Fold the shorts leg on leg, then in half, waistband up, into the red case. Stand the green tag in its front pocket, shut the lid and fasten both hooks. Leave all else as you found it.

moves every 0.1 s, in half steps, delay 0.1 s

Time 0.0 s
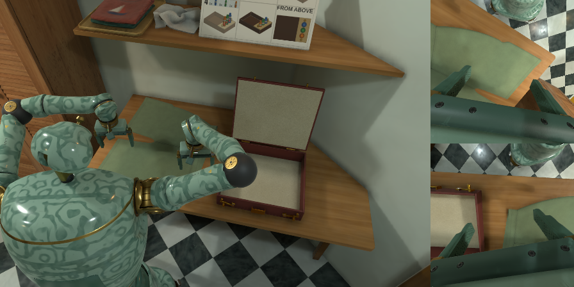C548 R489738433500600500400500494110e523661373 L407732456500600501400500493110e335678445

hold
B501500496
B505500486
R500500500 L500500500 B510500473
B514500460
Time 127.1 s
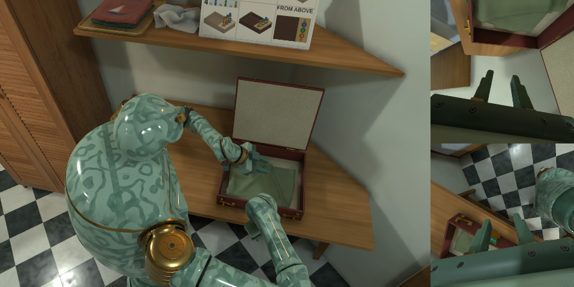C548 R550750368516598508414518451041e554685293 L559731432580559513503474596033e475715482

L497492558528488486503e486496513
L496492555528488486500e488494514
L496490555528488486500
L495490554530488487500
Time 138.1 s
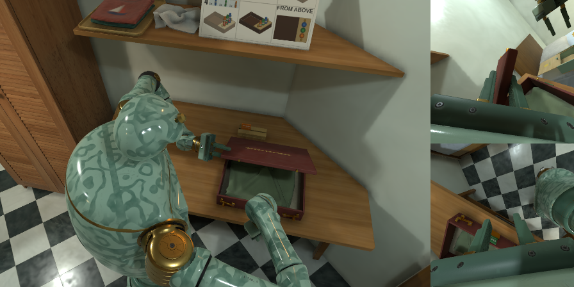C548 R550750368516598508414518451041e554685293 L522734447585481451488584447023e438690506

L494544474521500496500
L494542478520500497500
L495542481518500496500
L495542481518500496500
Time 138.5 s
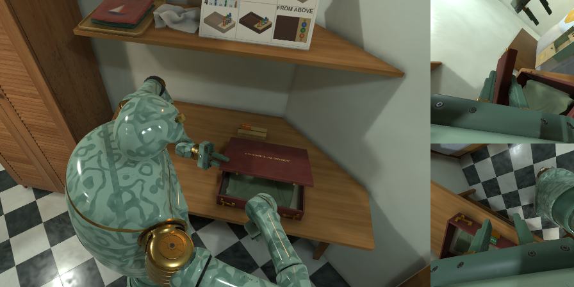C548 R550750368516598508414518451041e554685293 L521744442585486448491592461023e443695504

L495542484518500496500
L496540486518502496500
L497538489518500496500
L497538489515500497500
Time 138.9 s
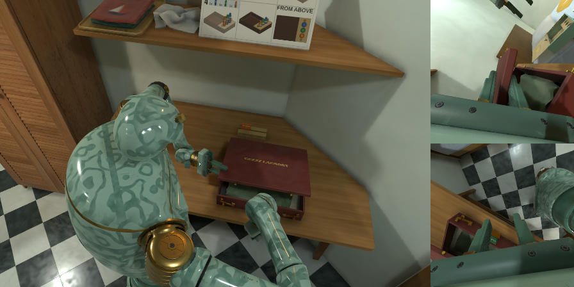C548 R550750368516598508414518451041e554685293 L520754438584491446495597476023e447702501

L496534491515500497500
L497532494514500499500e516512493
L497530494513500498500
L498528495513500498500
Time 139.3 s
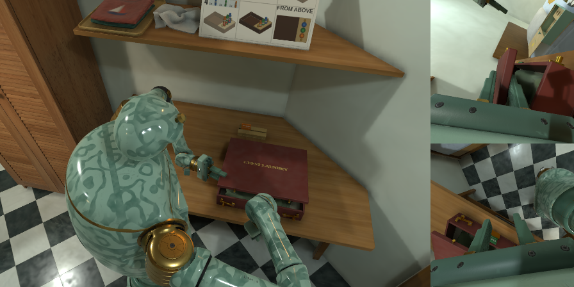C548 R550750368516598508414518451041e554685293 L519761436584495446497599485023e449705500

L497524496510500499500
L499514497505500498500
hold
hold
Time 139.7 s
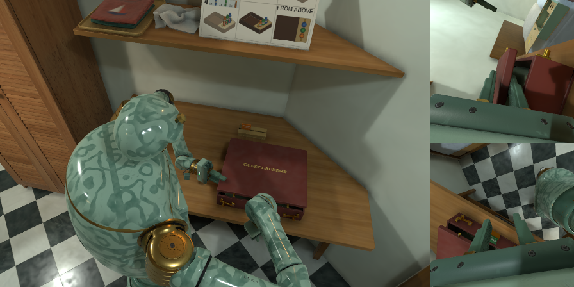C548 R550750368516598508414518451041e554685293 L519766435584497446499600492023e450707498

hold
L497502501
L496504503500500500497
L494506503
L493504505
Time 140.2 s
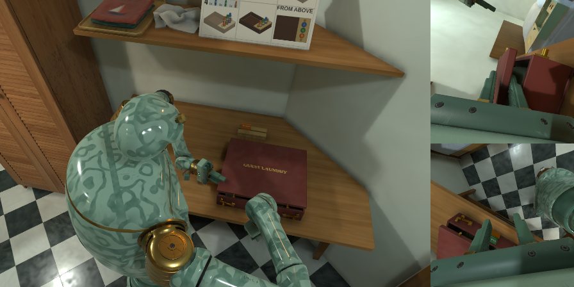C548 R550750368516598508414518451041e554685293 L519767436584497446499600493020e450708498

L490504506
L490502506
L490502506
L487500507
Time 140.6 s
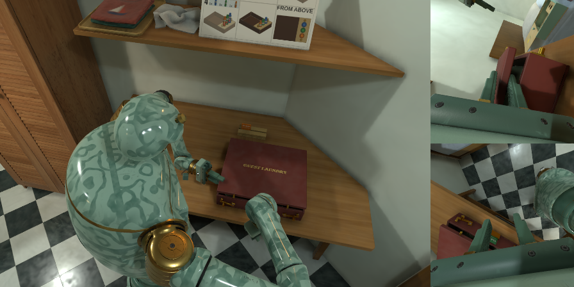C548 R550750368516598508414518451041e554685293 L517768437584497446499600492020e449708498

L483500509
L482500511
L482500511
L482498511
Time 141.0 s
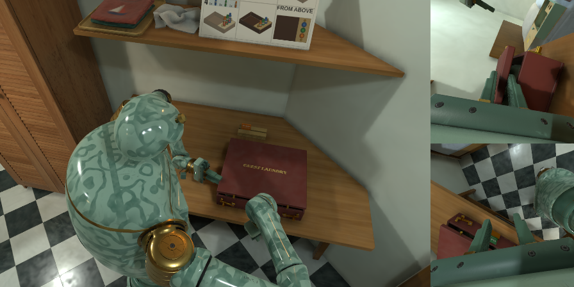C548 R550750368516598508414518451041e554685293 L514768439584497446498600493020e447707499

L480494512
L480490512
L479486513e470486508
L477482517
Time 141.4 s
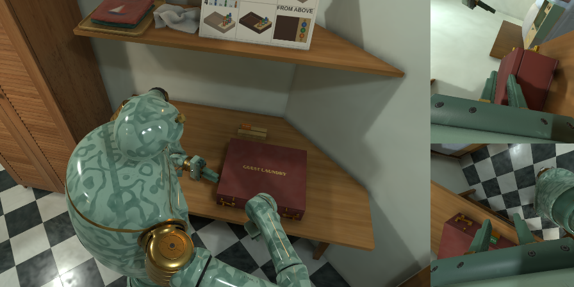C548 R550750368516598508414518451041e554685293 L510767441584497446498600493020e442705501

L472478517
L473476515
L483484509
L496494503
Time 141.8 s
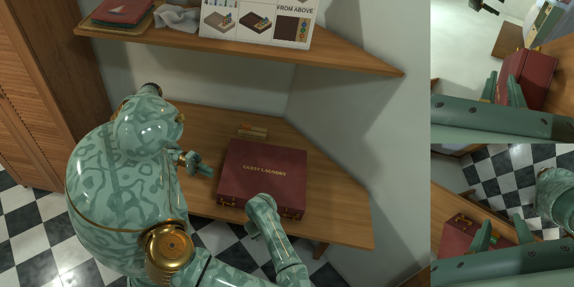C548 R550750368516598508414518451041e554685293 L505763445584497446498600493020e438701502

L500498500
hold
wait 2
L499500502
hold
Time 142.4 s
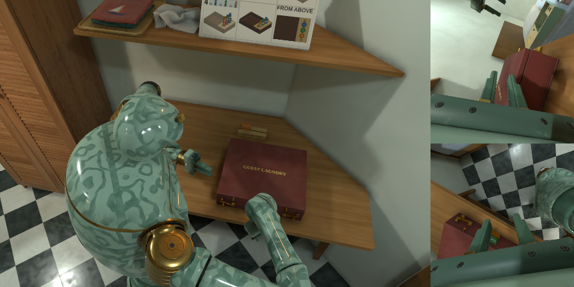C548 R550750368516598508414518451041e554685293 L505762445584497446499600493020e437700503

hold
hold
B500498502
B500493510
B500484522
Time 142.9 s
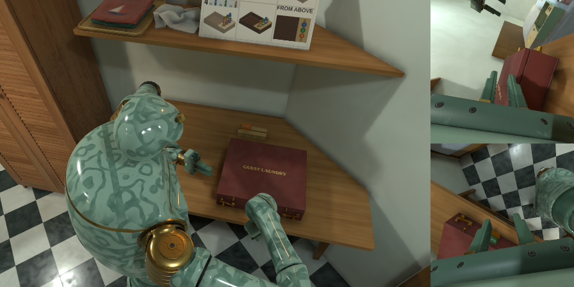C548 R550750368516598508415518451041e554685293 L504762445584497446499600492020e437700502

B501476534
B501468544
L501500498 B502462553
B503455562
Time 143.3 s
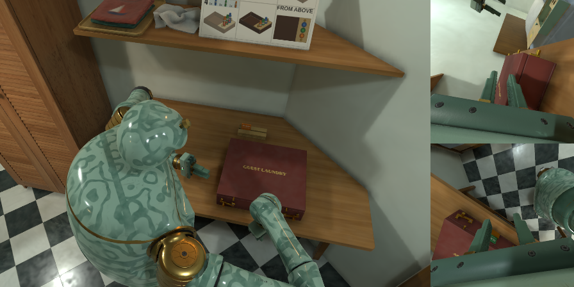C548 R554750369516598509420518443041e565685294 L501762441589497454499600492020e428700492

B503450569
B503447573
B504446576
B504445577
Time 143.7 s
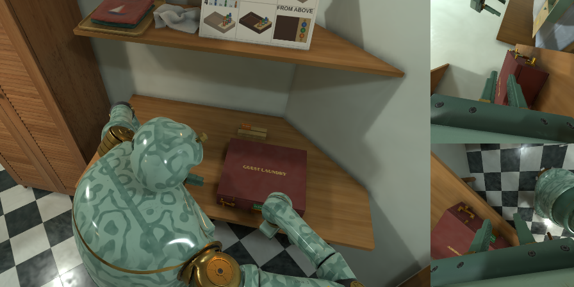C548 R561750371513598512433518428041e587685301 L495762431596497473501600492020e414700466

B504445576
B504446574
B503448571
B502454564
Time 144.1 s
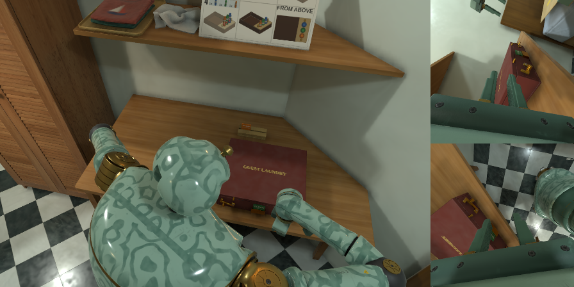C548 R570750377510598515453518413041e615685317 L491762418600497499503600493020e402700428

B502460556
B502466547
B501474536
B500481526
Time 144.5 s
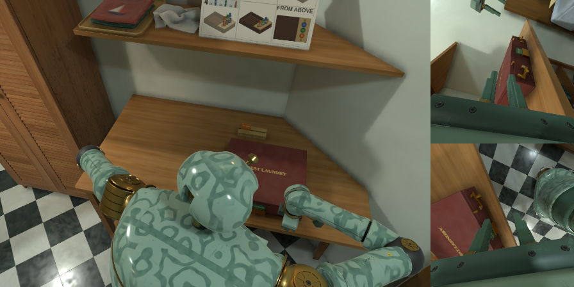C548 R575750381507598516468518407041e627685329 L490762410599497515504600493020e401700407

B500490514
hold
hold
hold
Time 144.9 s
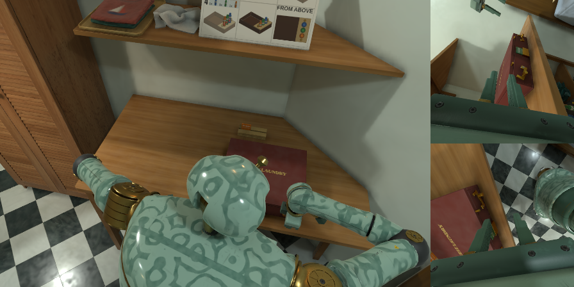C548 R575750382507598517471518406041e629685331 L489762407598497518504600494020e401700403

hold
R503506499508498498497 L506504497496498495500
R506512501517494494500 L511510497492494491500
R506514501519492490497 L511512497490494490500
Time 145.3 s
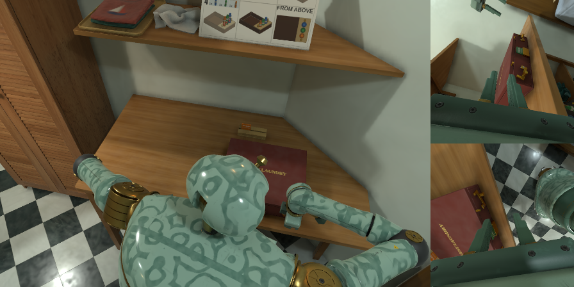C548 R576751383508598521472522406038e630686329 L490763407598495519506599491020e402703403

R506514501519494490494 L511512497492494491500
R506514501519494490500 L512512495490494490500
R506516501519492490500 L514512496489492491497
R508514502519492487500 L511510497489492491500
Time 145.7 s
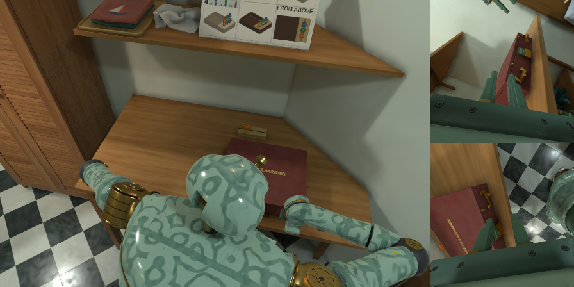C548 R577754383513593533479535409032e630690326 L492766407597490524514598485020e405708402

R508514502517494487495 L511510497490492490500
R506516501517494487500 L511512497490492490500
R506516501517492487497 L513512498487492490500
R508514502516492484500 L511510497487492490500
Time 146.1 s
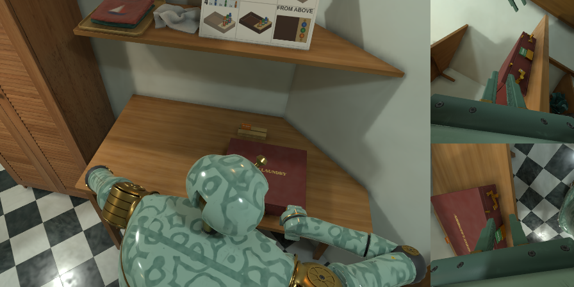C548 R579757384519587546488548413027e630694323 L495768406594485530522595478017e408714400

R508514502514492483500 L511510497490490490500
R506516501514492483500 L511512497488490489500
R506516501514492483495 L511512497487490490497
R506514501513492482500 L511510497487490490500
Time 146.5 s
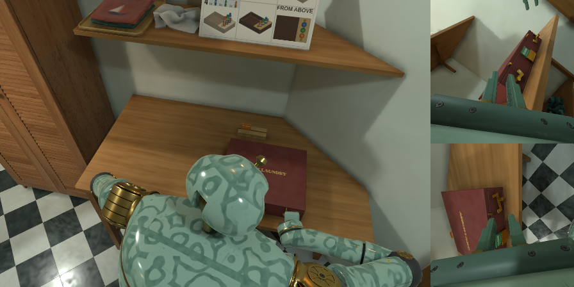C548 R580761384526578557500559419024e628699321 L497771406590481538531590471017e411720397

R505514503511492481497 L513510498487490490500
R505516503512492479500 L511510497487490490500
R507516504512490479497 L511510497487490490500
R508514502510490478500 L510510499488488489500
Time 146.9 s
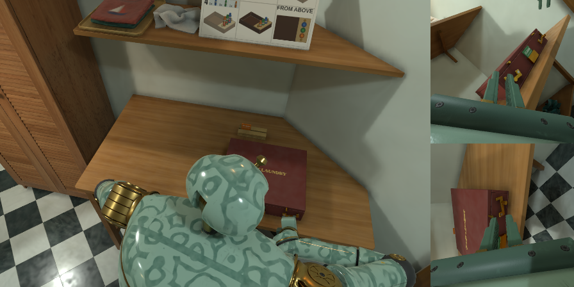C548 R581764385533568565514565425016e626704321 L500773405586478546540585465014e414725394

R508514502508490477487 L511510497487488490496
R505516503508490477500e489514512 L511510497487488490500
R505516503508490477500 L511510497485488489497
R505516503507490476500 L511510497485488489500
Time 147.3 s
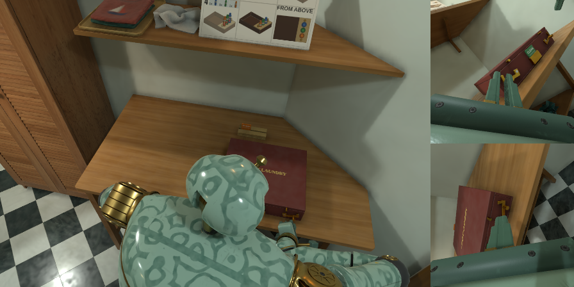C548 R583768385538558572531566431000e624707322 L502775405580477556550578461010e418730389

R508516502505490475500 L510508499487488490497
R507516504505490475500 L510510499486488492500
R505516503505490475500 L510510499484488491500
R505516503504490472500 L512510500484486491500
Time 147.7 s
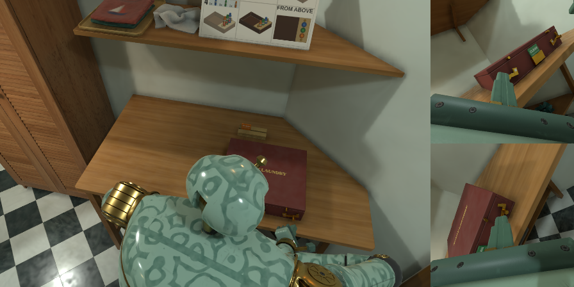C548 R584771386542547578548561437000e622710324 L505778405573478565559569458000e421734385

R505514503504488472500 L512510500484486491500
R508514502503488474500 L509508500484486491500
R508516502501488473500e488504516 L509508500484486491500
R505518503500488472500e487506515 L511510501484486491500
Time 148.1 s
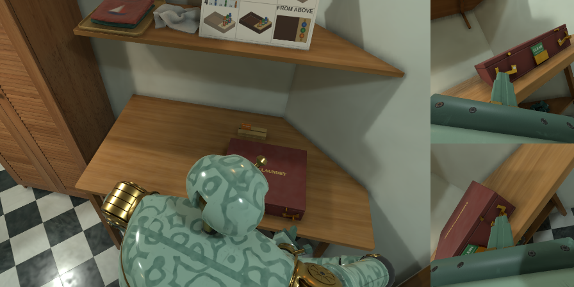C548 R586775387543536583565552444000e619713326 L507780405564481574568560457000e424738380

R506516506500488472500e488512505 L511510501486486492500
R507516504500488472500e491514495 L511508501485484494500
R505516503498486471500e493514492 L511508501483484493500
R505514503498486471500e494512490 L511508501484484491500
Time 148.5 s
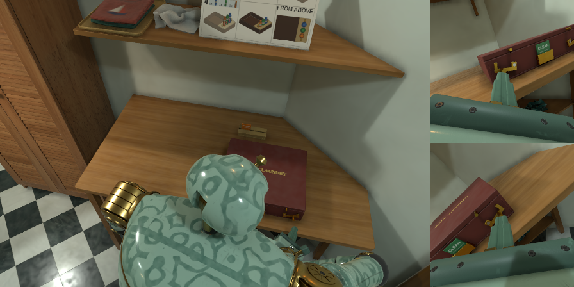C548 R587778388542527587579536451000e617715327 L509782405554487583576550458000e427741375

R505516503498486471500e495512493 L510508503484484491500
R507516504496484470500e495510493 L512508502483484493500
R506516506496484470500e497508494 L512508502482484495500
R507516504496484470500e497508494 L510508503483484493500
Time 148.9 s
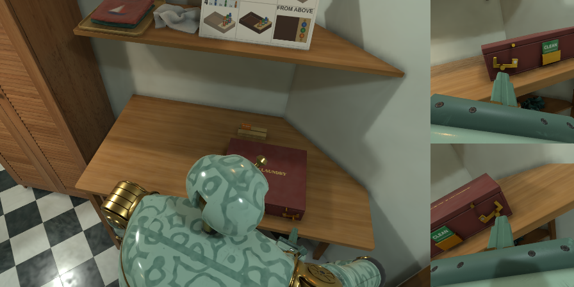C548 R588782389537520591590516460000e616718325 L512784406543494590583540462000e431744371

R505516503496484470500e497506494 L510508503483484493500
R504514505496484470500e498504495 L510508503484484496500
R504516505494484469500e499504497 L511508504484484496500
R507516504493484471500e502502497 L510508503482482495500
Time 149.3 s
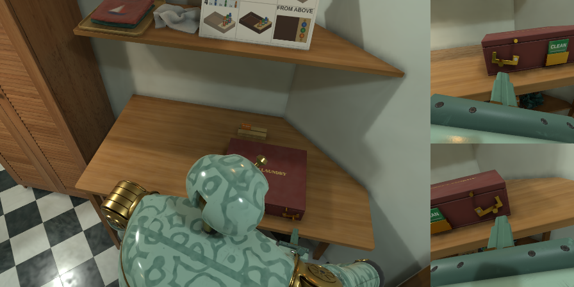C548 R590786390529514595596491473000e615719324 L514786407531505595590531469000e437746366

R506514506492484473500e502498497 L510508503482482495500
R503510502496488482500e501498498
Re501500498
hold
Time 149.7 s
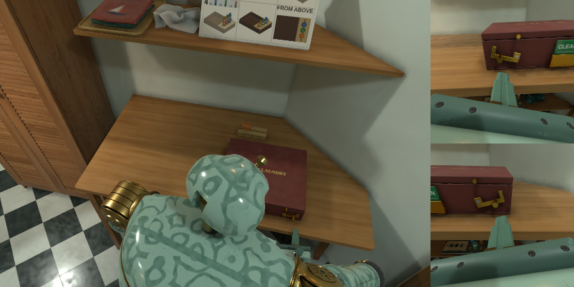C548 R591789391522514597595474482000e615719324 L516788407522514597593526475000e440747363

hold
R500498500
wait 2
L502498501
hold
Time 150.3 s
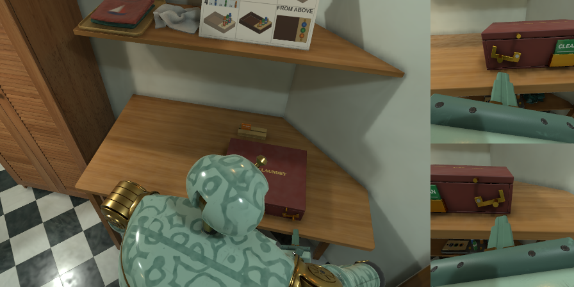C548 R591789391521514597595474483000e615719323 L516788408522514597593526475000e440747363

hold
hold
R496502511e496504500 L495504513498498499500
R492506523e491510500 L492508526
R491506527e490508506 L494508531
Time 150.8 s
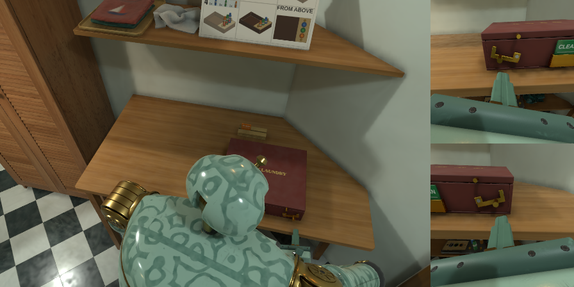C548 R591789392521513597595474483000e615720323 L516788409521514597593526476000e440747364

R496504523497500501500 L496506528
R502500522 L500504525
R503500520 L503500523e507496520
R503500520 L505500519
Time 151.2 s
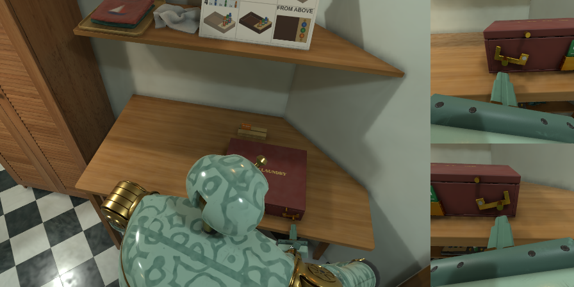C548 R590790398521514597595474483000e613721326 L515789416521514597594526476000e440746368

R504500518 L504500518
R505498516 L502500517
R505498516 L501500514
L502500508
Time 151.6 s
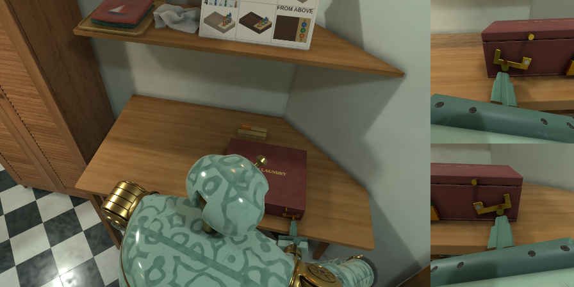C548 R591790401521514597595474483000e612720328 L516789419521514597594526476000e441745370

hold
hold
hold
R498498499 L500496500
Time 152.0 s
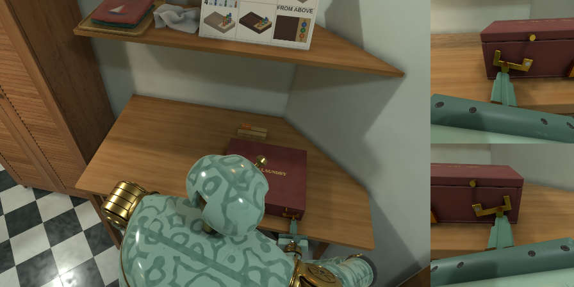C548 R591790403521515597595474483000e612720328 L516789420521514597594526476000e442745371

R498494499 L500494500
R500492500499500497500 L500492500501500503500
R500494500499500493500 L500494500502500505500
R500494500499498490500 L498494499502502508500
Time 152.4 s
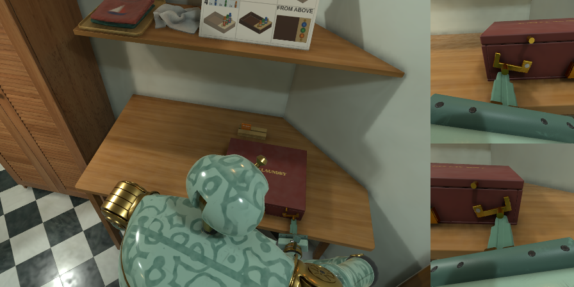C548 R591789403522515597595473483000e612720328 L516788420521514597593527476000e441745371

R500492500499498490500 L498492499503502511500
R500490500499498490500e505498491 L500492500502502513500
R500490500498498487500e506500490 L500492500502502513500
R501492498496498486500 L500490500504502514500
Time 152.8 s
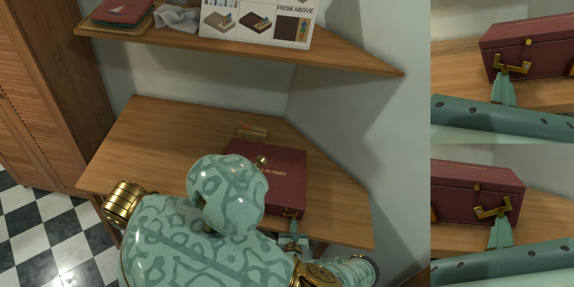C548 R591787403522514597592465485000e613719328 L516787420521515597590535475000e440745372

R500492500496498486500 L500490500504502514500
R500490500497498485500 L500490500504502514500
R500488500497498485500 L500490500504502514500
R498490499497498485500 L501490498503502515500
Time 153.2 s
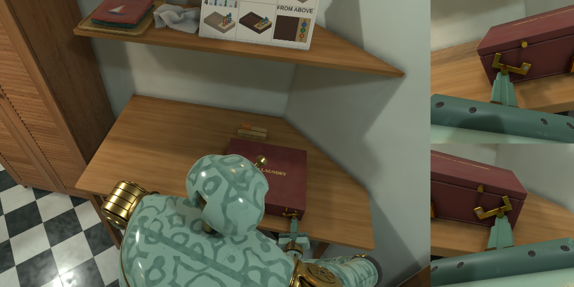C548 R591785403522515597588453487000e615718327 L516785420521514597585546475000e440745373

R497490501497498485500 L501490498503504515500
R497490501496498482500 L503490499505504516500
R497488501496498482500 L503490499505502516500
R497488501495496484500e506498494 L503488499504502518500
